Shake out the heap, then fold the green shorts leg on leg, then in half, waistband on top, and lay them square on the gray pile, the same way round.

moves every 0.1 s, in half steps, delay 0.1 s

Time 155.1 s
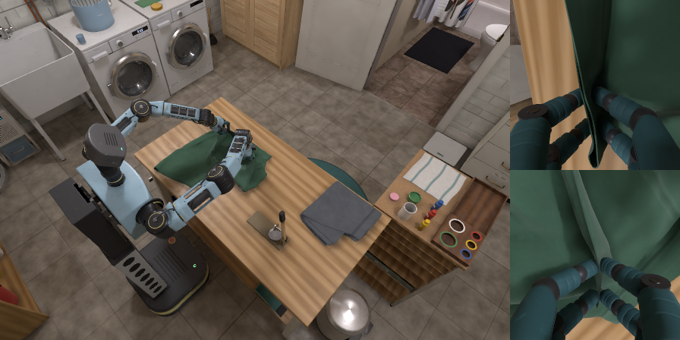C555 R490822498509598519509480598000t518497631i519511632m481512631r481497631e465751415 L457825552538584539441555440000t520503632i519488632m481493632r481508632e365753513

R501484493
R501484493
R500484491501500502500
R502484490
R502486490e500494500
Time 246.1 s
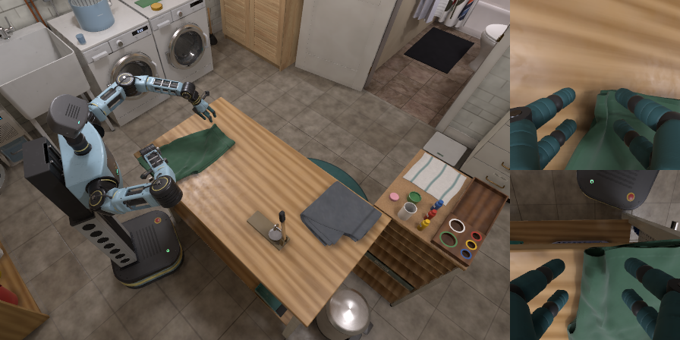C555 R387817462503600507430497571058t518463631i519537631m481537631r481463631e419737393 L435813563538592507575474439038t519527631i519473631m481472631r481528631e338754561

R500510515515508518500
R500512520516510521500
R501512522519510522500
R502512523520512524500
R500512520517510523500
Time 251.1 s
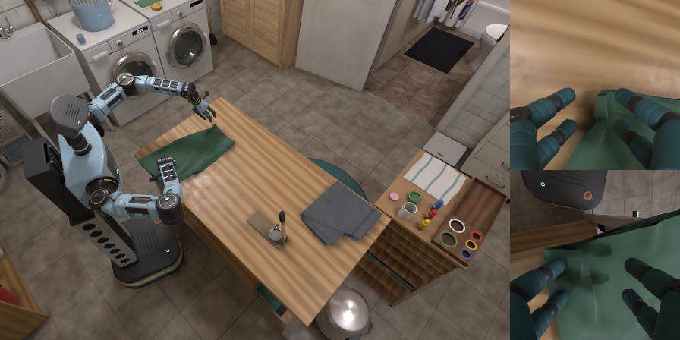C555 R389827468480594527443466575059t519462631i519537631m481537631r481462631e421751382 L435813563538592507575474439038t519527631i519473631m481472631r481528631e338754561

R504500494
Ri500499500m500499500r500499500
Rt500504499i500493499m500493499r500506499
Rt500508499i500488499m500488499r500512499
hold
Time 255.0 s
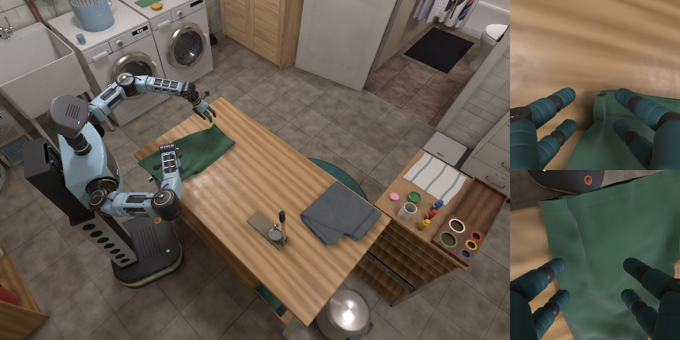C555 R400810475488595529445470578056t519464631i519536631m481536631r481465631e420743385 L435813563538592507575474439038t519527631i519473631m481472631r481528631e338754561

R576478566502512486500e500486559
R567486560502510486500
R555492550502508490500
R540496535501506493500
hold
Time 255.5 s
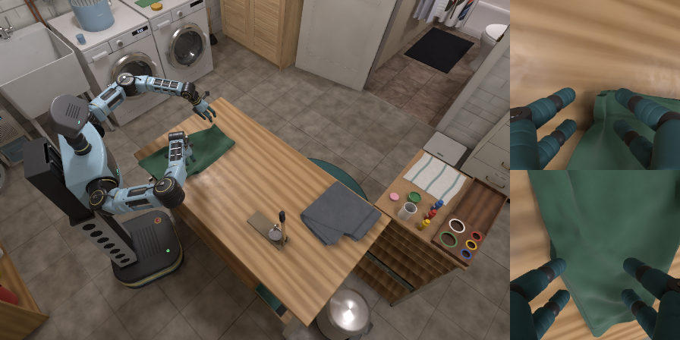C555 R415806488499596530449474582055t519464631i519536631m481536631r481465631e420740396 L435813563538592507575474439038t519527631i519473631m481472631r481528631e338754561

hold
R502500499501500497500
hold
hold
hold
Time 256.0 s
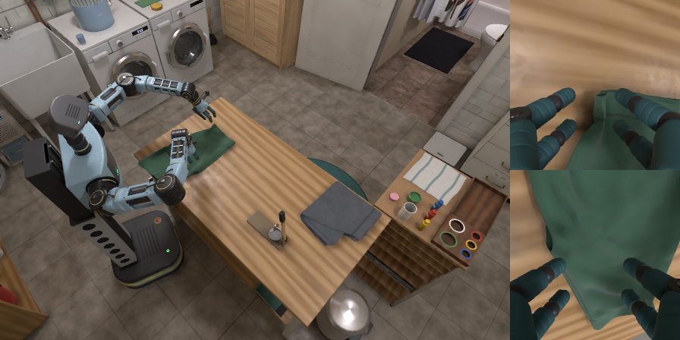C555 R418806490501595530449475582055t519464631i519536631m481536631r481465631e420741398 L435813563538592507575474439038t519527631i519473631m481472631r481528631e338754561

B502496506
B505491515
B507489519
B504493512
B501497504
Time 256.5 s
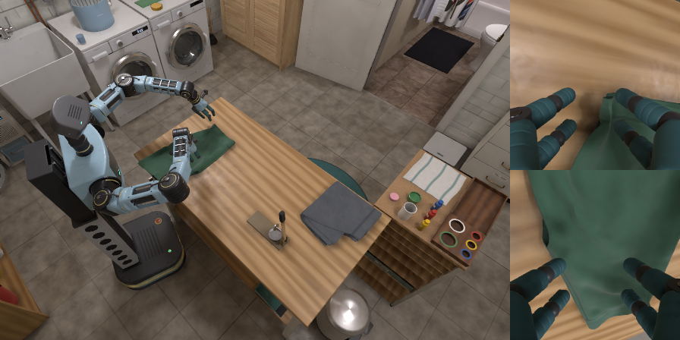C555 R420806492500595530446475580055t519464631i519536631m481536631r481465631e424741400 L434813566537592508577474441038t519527631i519473631m481472631r481528631e337754560

B500499502
B501498503
B502497505
B502496506
B503496508
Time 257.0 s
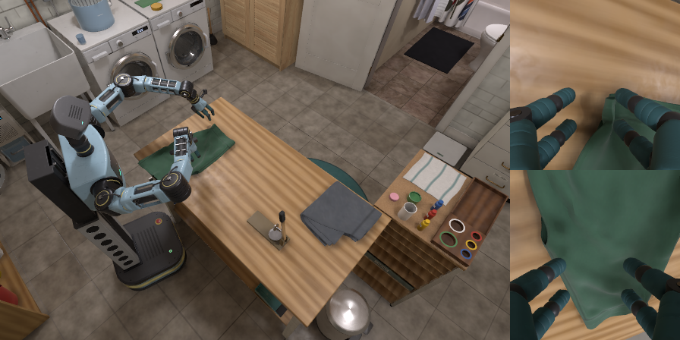C555 R420806493500595530445475580055t519464631i519536631m481536631r481465631e426741401 L433813567537592509578474442038t519527631i519473631m481472631r481528631e336754560

B503495509
B503494510
B503493511
B504492512
B505492513
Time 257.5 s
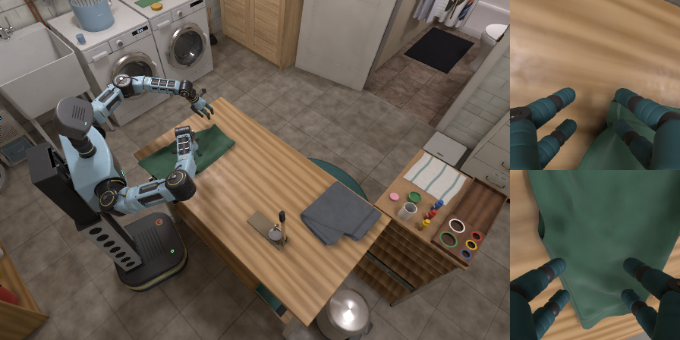C555 R421806495499595530442475578055t519464631i519536631m481536631r481465631e430741402 L431813569537592510579474445038t519527631i519473631m481472631r481528631e335754559

B505492514
B505491515
B505491515
B505490516
B506490516
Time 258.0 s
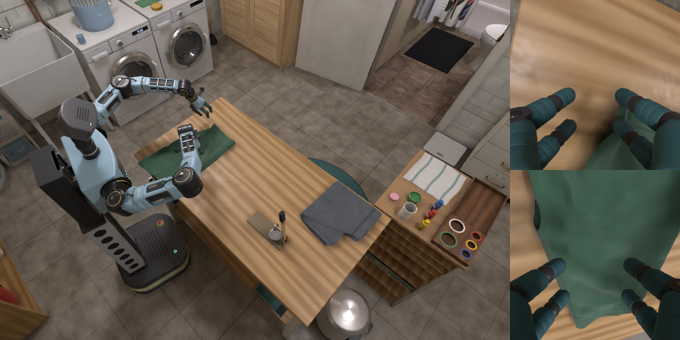C555 R422806497497595530439475575055t519464631i519536631m481536631r481465631e436741406 L429813572536592512582474449038t519527631i519473631m481472631r481528631e333754557

B506490517
B506490517
B505490517
B505490516
B505491516
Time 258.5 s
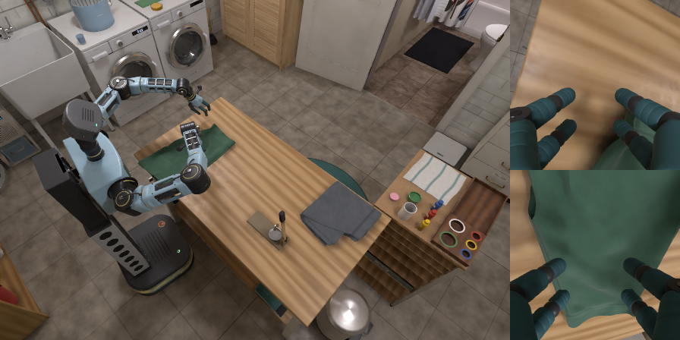C555 R424806501495595529434475571055t519464631i519536631m481536631r481465631e444741411 L426813576535592514585474455038t519527631i519473631m481472631r481528631e331754554

B506491516
B506491515
B505491515
B504491514
B504492513
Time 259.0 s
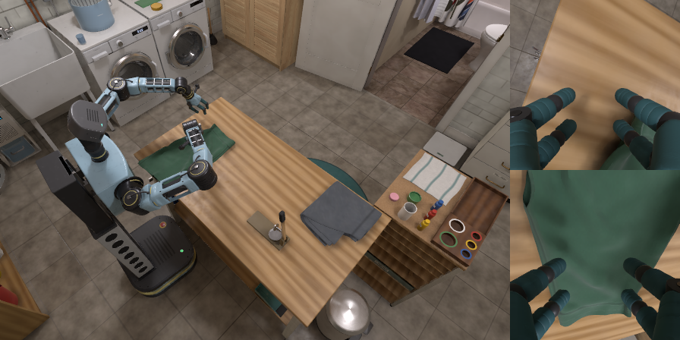C555 R425806504494595529430475567055t519464631i519536631m481536631r481465631e450741415 L423813579535592516588474459038t519527631i519473631m481472631r481528631e329754552

B504493512
B504493511
B504494510
B503495509
B502496508
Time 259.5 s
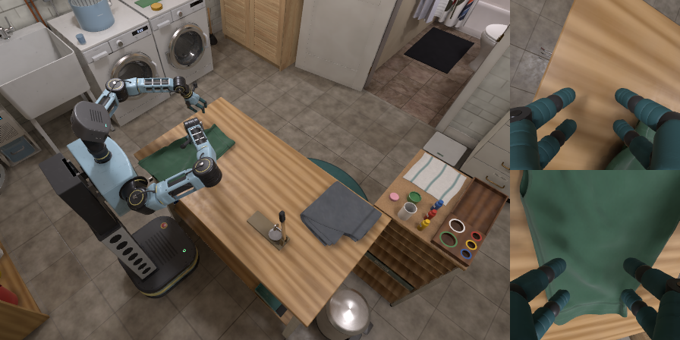C555 R426806506492595529428475564055t519464631i519536631m481536631r481465631e454741418 L421813581534592518589474463038t519527631i519473631m481472631r481528631e328754550

B502496506
B502497504
B501498503
hold
hold
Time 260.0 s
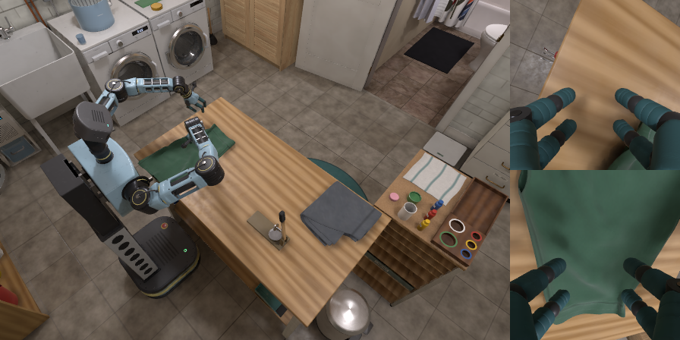C555 R426806507492595529427475563055t519464631i519536631m481536631r481465631e456741419 L420813581534592518590474464038t519527631i519473631m481472631r481528631e327754550

hold
hold
hold
hold
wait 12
R512500501499502498500 L505498491500502500500t500511500i500489500m500490500r500510500
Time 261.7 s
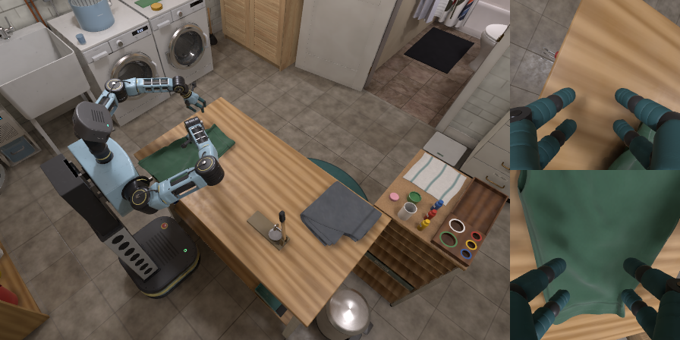C555 R426806507492595529427475563055t519464631i519536631m481536631r481465631e456741419 L419813581534592518590474464038t519527631i519473631m481472631r481528631e327754550

R528500505500502496500 L513498485501506502500t500520500i500480500m500480500r500520500
R549502511499504494500 L524498476502512504500
R567504518500506491500 L535500466502516505500
R587508527501508488500 L546500457502522505500
R600512536501508484500e494510525 L554500449503524507500
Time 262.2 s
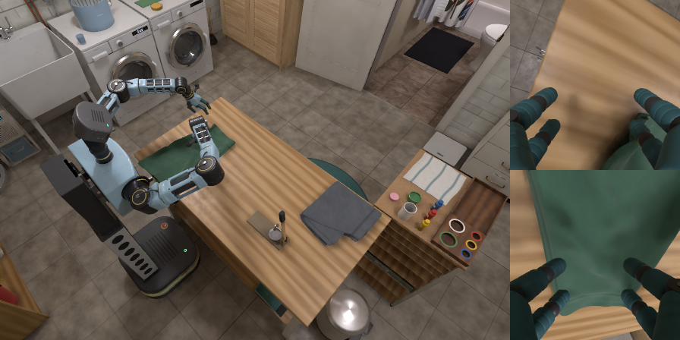C555 R436806510497596529427478565056t519464631i519536631m481536631r481465631e456742420 L425813577533593516587477457077t519547631i519454631m481453631r481547631e333754548

R606514544501510482500e489510534 L558500445501528508500
R606518551501510482500e485516544 L562498443501528508500i500499500
R602522555e483528554 L562498443501528508500
R597526559e479538560 L560498444502528505500
R586528558502502495500 L556500448502526505500
